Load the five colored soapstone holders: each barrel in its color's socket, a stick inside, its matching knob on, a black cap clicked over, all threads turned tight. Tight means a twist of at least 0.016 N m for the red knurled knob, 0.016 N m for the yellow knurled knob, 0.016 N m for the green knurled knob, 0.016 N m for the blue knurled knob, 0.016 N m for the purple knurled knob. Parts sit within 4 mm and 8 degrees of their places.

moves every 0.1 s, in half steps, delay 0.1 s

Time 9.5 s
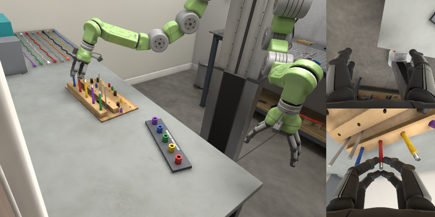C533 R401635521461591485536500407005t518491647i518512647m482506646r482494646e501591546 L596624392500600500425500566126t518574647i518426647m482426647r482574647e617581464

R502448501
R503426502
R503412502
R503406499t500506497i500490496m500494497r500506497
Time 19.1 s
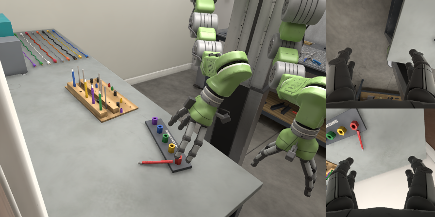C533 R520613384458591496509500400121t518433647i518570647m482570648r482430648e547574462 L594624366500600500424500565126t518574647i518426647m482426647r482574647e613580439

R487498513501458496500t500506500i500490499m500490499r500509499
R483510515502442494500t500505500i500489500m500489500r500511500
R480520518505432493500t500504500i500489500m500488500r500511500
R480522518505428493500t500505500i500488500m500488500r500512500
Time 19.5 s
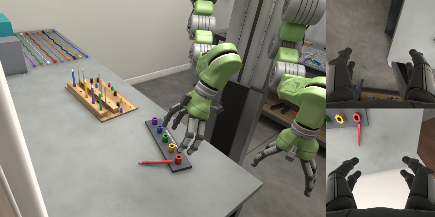C533 R518612386464592484539500408097t518443647i518556647m482556647r482443647e544580469 L594624366500600500424500565126t518574647i518426647m482426647r482574647e613580439

R480524518503428495500t500507500i500489496m500488496r500511497
R482524519505426496500t500508499i500489492m500488491r500512492
R484524520505426496500t500508500i500488486m500487486r500512487
R484526520507426497500t500508496i500488487m500489487r500512486
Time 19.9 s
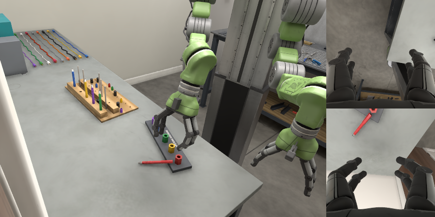C533 R515617388477594473577500437078t518449647i518543645m482543645r482456645e538587478 L594624366500600500424500565126t518574647i518426647m482426647r482574647e613580438

R484526520508426498500t500509493i500489491m500489492r500511491
R485524521508426498500t500509490i500489497m500490497r500511496
R486526524507426500500t500512487i500490499m500489499r500510499
R486526524507426500500t500511491i500495500m500495500r500505500
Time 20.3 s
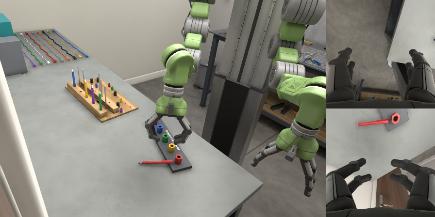C533 R512623392496595470599501488053t518460642i518529631m482529631r482471631e533589481 L594624366500600500424500565126t518574647i518426647m482426647r482574647e613580438

R487524525506426502500t500509495i500495500m500495500r500505500
R486522527507426505500t500506498i500496500m500497500r500504500
R485524529507426505500t500505500
R485524529507426505500t500506500
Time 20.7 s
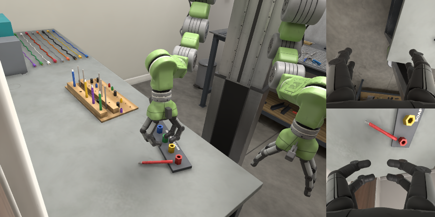C533 R509630398511597479587501549030t518474631i518520631m482520631r482480631e528588482 L594624366500600500424500565126t518574647i518426647m482426647r482574647e613580438

R485524529505426506500t500503499i500498499m500498499r500502499
R484526530504426508500t500504498i500495498m500495498r500505498
R486532531503430507500t500503500i500501500m500500501r500500501
R487540530503436507500t500502500i500498499m500498499r500502499
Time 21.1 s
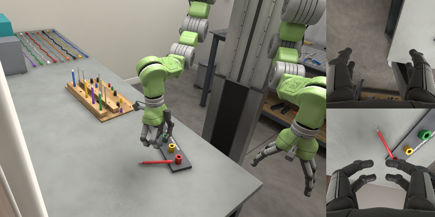C533 R506635403516598490553500585023t518479630i518518630m482518630r482482630e526585481 L594624366500600500424500565126t518574647i518426647m482426647r482574647e613580439

R487558525501448506500t500501501i500503501m500502501r500498501
R489574519501460503500r500498500
R494574513501476503500i500502501m500502501
R497562505499490502500
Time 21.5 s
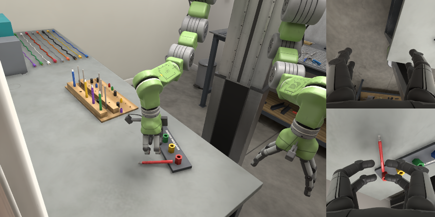C533 R503648409515599499509500600021t518481630i518518630m482517630r482483630e525587481 L594624366500600500424500565126t518574647i518426647m482426647r482574647e613580439

R501544503499496502500
R501528503
R501512503
hold
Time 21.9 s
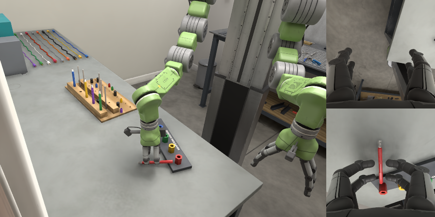C533 R503659410514599500503500600021t518481631i518518631m482518631r482481630e525588480 L594624366500600500424500565126t518574647i518426647m482426647r482574647e613580439

hold
hold
hold
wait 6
R502508501
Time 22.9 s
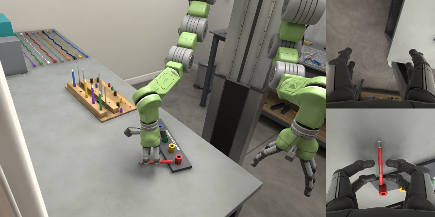C533 R503660410513599500503500600021t518481631i518518631m482518631r482481630e525588481 L594624366500600500424500565126t518574647i518426647m482426647r482574647e613580439

R502516501
R501520503
R502520501
R503518502498498499500
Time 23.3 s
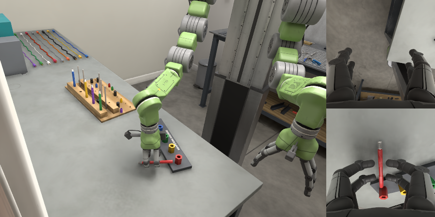C533 R503663410514599500503500600021t518481631i518518631m482518631r482481630e525588480 L594624366500600500424500565126t518574647i518426647m482426647r482574647e613580439

R501514503
R501508503
R501502503
hold
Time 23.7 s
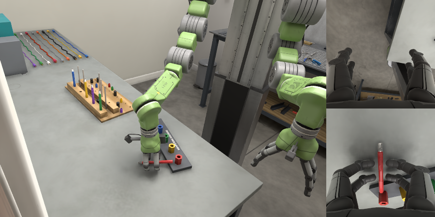C533 R503666409514599500503500600021t518481631i518518631m482518631r482481630e524588480 L594624366500600500424500565126t518574647i518426647m482426647r482574647e613580439

hold
Rt500506500i500495500m500495500r500505500
hold
Ri500495500m500495500
Rt500503500i500495500m500495500r500505500
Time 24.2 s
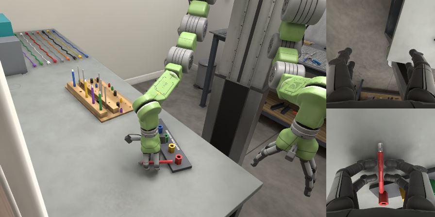C533 R503666409514599499503500600012t518486631i518515631m482514631r482485630e524588480 L594624366500600500424500565126t518574647i518426647m482426647r482574647e613580439

Rt500503500i500495500m500495500r500505500
Rt500503500i500495500m500495500r500505500
Rt500499500i500499500m500499500r500501500
Rt500501498i500496497m500496497r500504497
Rt500503497i500493495m500493495r500507495
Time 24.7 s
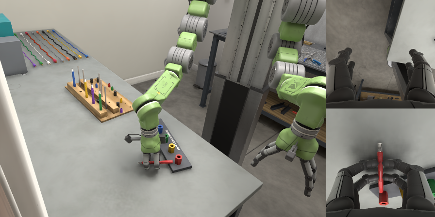C533 R503666409514599499503500600007t518488631i518511632m482511632r482488631e524588480 L594624366500600500424500565126t518574647i518426647m482426647r482574647e613580439

Rt500505496i500491494m500491494r500510494
Rt500505497i500492496r500509495
Rm500492496
hold
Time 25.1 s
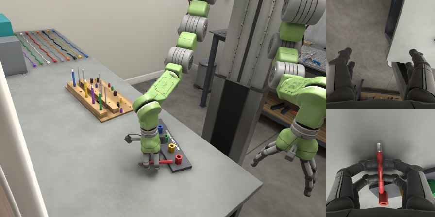C533 R503666409514599499503500600005t518489630i518510630m482510630r482489630e524588480 L594624366500600500424500565126t518574647i518426647m482426647r482574647e613580438

hold
R501490503i500493496
R501482503
R501480503
R501482503
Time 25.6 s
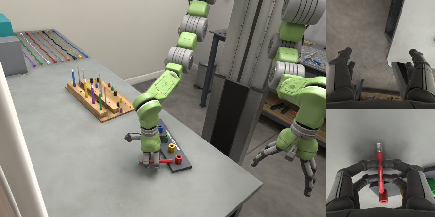C533 R503665409514599499503501600005t518489630i518510630m482510630r482489630e525589480 L594624366500600500424500565126t518574647i518426647m482426647r482574647e613580439

R501488503
hold
hold
hold
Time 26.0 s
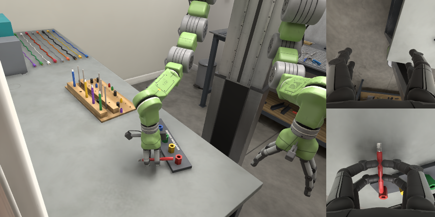C533 R503662409514599499503500600005t518489630i518510630m482510630r482489630e525588480 L594624366500600500424500565126t518574647i518426647m482426647r482574647e613580439

R501486503
R501474503
R501468503
R502464504
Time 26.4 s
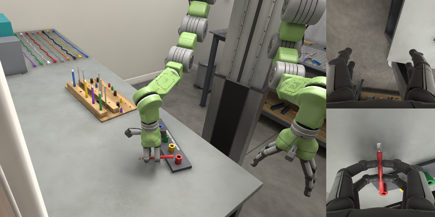C533 R503660409514599499503501600005t518489630i518510630m482510630r482489630e525588481 L594624366500600500424500565126t518574647i518426647m482426647r482574647e613580439

R508460503501498503500
R517458504501492506500
R534460504499484512500
R549464502499478516500
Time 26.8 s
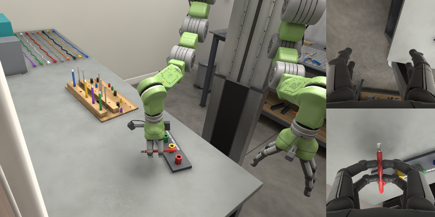C533 R506650410511599499498501600005t518489630i518510630m482510630r482489630e527588482 L594624366500600500424500565126t518574647i518426647m482426647r482574647e613580439

R559466502499476519500
R563468504498474521500
R560472505498474521500
R555472504496476519500
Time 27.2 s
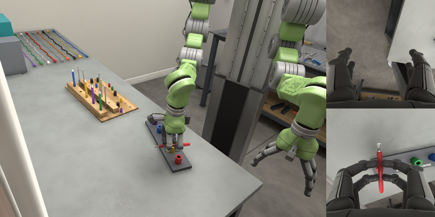C533 R518643410496600498479501598005t518489630i518510630m482510630r482489630e536590486 L594624366500600500424500565126t518574647i518426647m482426647r482574647e613580438

R547476503497478515500
R537482503498482511500
R524488504497490508500
R515492503497494505500
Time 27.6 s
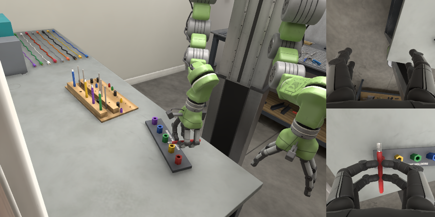C533 R528639410485599494465500594005t518489630i518510630m482510630r482489630e543591489 L594624366500600500424500565126t518574647i518426647m482426647r482574647e613580438

R508496503499496502500
R502498504
hold
hold
R501498503498498503500
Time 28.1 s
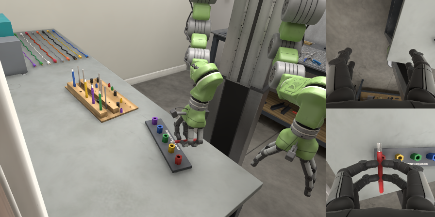C533 R529638410484598493463500593005t518489630i518510630m482510630r482489630e544591490 L594624366500600500424500565126t518574647i518426647m482426647r482574647e613580438

R501498503496496509500
R501496506493494517500
R501496506489492524500
R503498507486490527500
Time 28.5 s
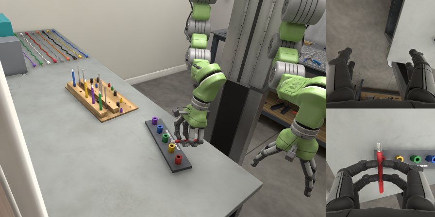C533 R529638410477597490460500592005t518489630i518510630m482510630r482489630e545592492 L594624366500600500424500565126t518574647i518426647m482426647r482574647e613580438

R501498506486488527500
R500498507486488527500
R500498507485488529500
R499498504484488528500
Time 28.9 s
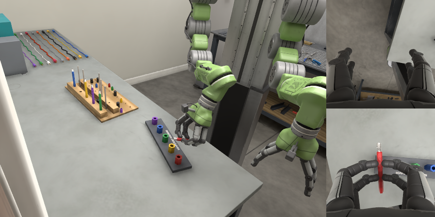C533 R529637410460589478453500588005t518489630i518510630m482510630r482489630e548596500 L594624366500600500424500565126t518574647i518426647m482426647r482574647e613580438

R499498504484488528500
R498498506482488526500
R498498506482488526500
R499498504482490526500
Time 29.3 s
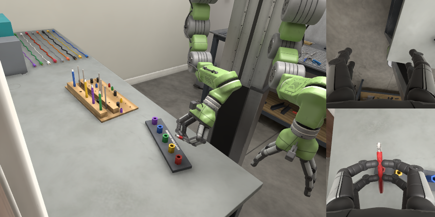C533 R528637410445575463445500583005t518489630i518510630m482510630r482489630e550601509 L594624366500600500424500565126t518574647i518426647m482426647r482574647e613580438

R498498503480490525500
R497498505480488525500
R497498505480488525500
R497498505479488524500
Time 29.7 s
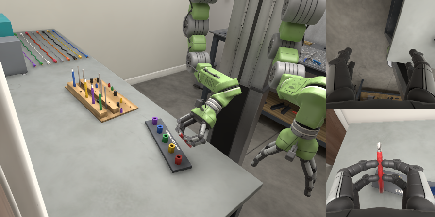C533 R527636410436557449438500578005t518489630i518510630m482510630r482489630e549604517 L594624366500600500424500565126t518574647i518426647m482426647r482574647e613580438

R498496503479488524500
R496498502479488524500
R496498502478488521500
R496498502478488521500
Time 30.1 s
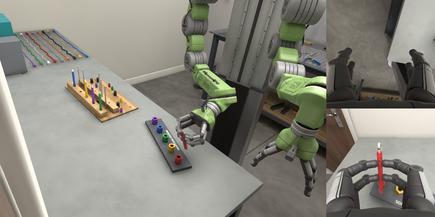C533 R527635410432539437432500573005t518489630i518510630m482510630r482489630e548607524 L594624366500600500424500565126t518574647i518426647m482426647r482574647e613580438

R496498502477488523500
R496498502476488520500
R497496501478490519500
R497496501483492515500
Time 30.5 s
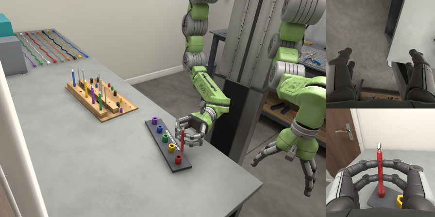C533 R526634410434516427426500567005t518489630i518510630m482510630r482489630e547608529 L594624366500600500424500565126t518574647i518426647m482426647r482574647e613580438

R499498502488494511500
R498506503491496506500
R499512502
R501508503
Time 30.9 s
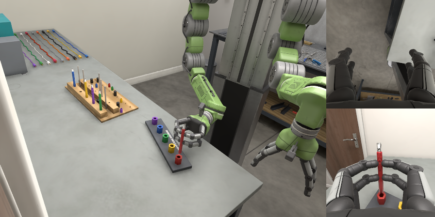C533 R525634409437501422422500563005t518489630i518510630m482510630r482489630e546609529 L594624366500600500424500565126t518574647i518426647m482426647r482574647e613580438

hold
hold
hold
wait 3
R501502503
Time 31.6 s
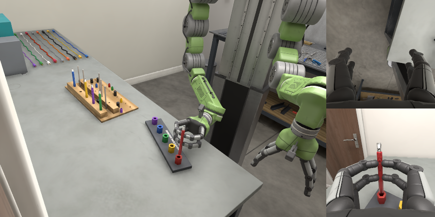C533 R525635409438500422422501562005t518489630i518510630m482510630r482489630e546609529 L594624366500600500424500565126t518574647i518426647m482426647r482574647e613580438

R501506503499498502500
R501508503
R499508504
R499508504
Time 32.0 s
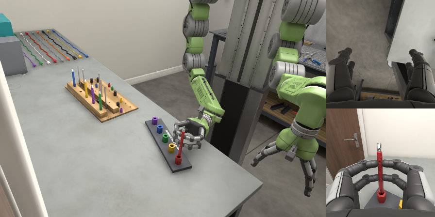C533 R525637409438499421421500562005t518489630i518510630m482510630r482489630e547610529 L594624366500600500424500565126t518574647i518426647m482426647r482574647e613580438

R501510503
R501510503
R501510503
R499512502t500504498i500494497r500510494
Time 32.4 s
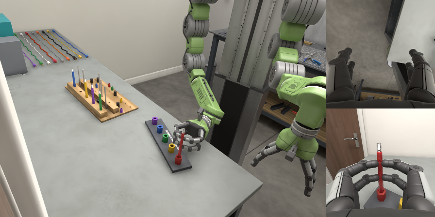C533 R525639409438499421421500562005t518489629i518510630m482510630r482489630e547610528 L594624366500600500424500565126t518574647i518426647m482426647r482574647e613580438

R499510502
R501510503
R501510503
R501510503
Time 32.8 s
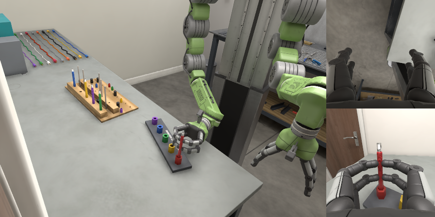C533 R525642409438499421421500562005t518489630i518510630m482510630r482489630e547610527 L594624366500600500424500565126t518574647i518426647m482426647r482574647e613580438

R499510502
R499510502
R501508503
R501506503
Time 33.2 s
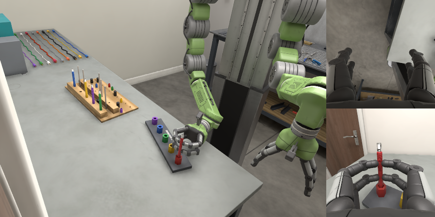C533 R525644409438499421421500562005t518489630i518510630m482510630r482489630e547610526 L594624366500600500424500565126t518574647i518426647m482426647r482574647e613580438

hold
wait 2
Rt500502499i500497499m500496498r500505497
R499496504t500499500i500499500m500499500r500501500
Ri500501500m500501500r500499500
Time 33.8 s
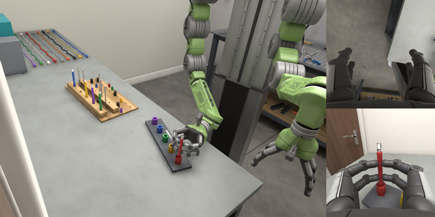C533 R525645409438499421421500562005t518489630i518510630m482510630r482489630e547610525 L594624366500600500424500565126t518574647i518426647m482426647r482574647e613580438

R499498502t500498500i500502500m500502500r500498500
Rt500498500i500503500m500503500r500498500
Rt500497500i500503500m500503500r500497500
R501498503t500495500i500507500m500507500r500494500
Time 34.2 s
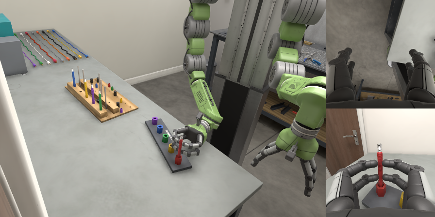C533 R525645409438499421421500562009t518487630i518511630m482512630r482487630e547610525 L594624366500600500424500565126t518574647i518426647m482426647r482574647e613580438

hold
hold
hold
R501486503t500499501i500501500
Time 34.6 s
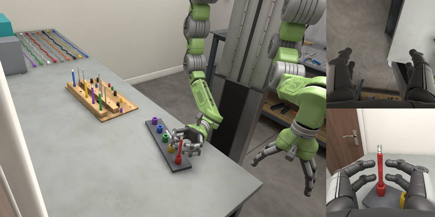C533 R525645409438499421421500562019t518482630i518517630m482517630r482482630e547610525 L594624366500600500424500565126t518574647i518426647m482426647r482574647e613580438

R501468503
R501450503
R501436503
R501430503
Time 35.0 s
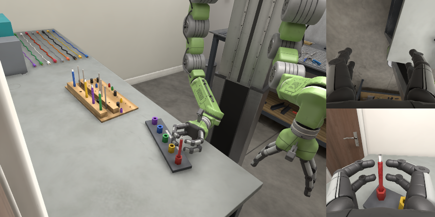C533 R525638409438500421421500562021t518481631i518518630m482519630r482481630e547610528 L594624366500600500424500565126t518574647i518426647m482426647r482574647e613580438

R499428504
R501428503
R499428502
R499432502500502500500
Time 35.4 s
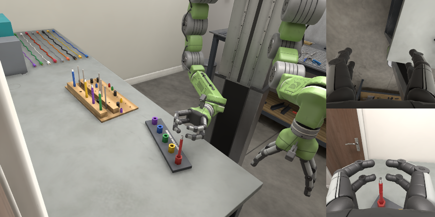C533 R525625409439500421421500561021t518481631i518518630m482519630r482481630e546608532 L594624366500600500424500565126t518574647i518426647m482426647r482574647e613580438

R501438503501504498500
R502454504504510498500
R503472502507518493500
R504486501512528486500
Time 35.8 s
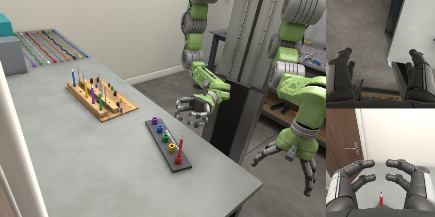C533 R525611409437501423423500563021t518481631i518519630m482519630r482481630e546607532 L594624366500600500424500565126t518574647i518426647m482426647r482574647e613580438

R507498497517538482500
R508502498517542478500
R509500497517544475500
R508502496516546472500
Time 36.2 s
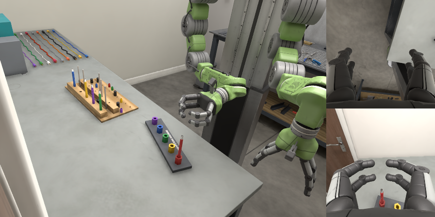C533 R526609410422516440439500579021t518481631i518519630m482519630r482481630e551604518 L594624366500600500424500565126t518574647i518426647m482426647r482574647e613580438

R507500497513548470500
R504500498509546470500
R503500495507546468500
R503500495505546467500
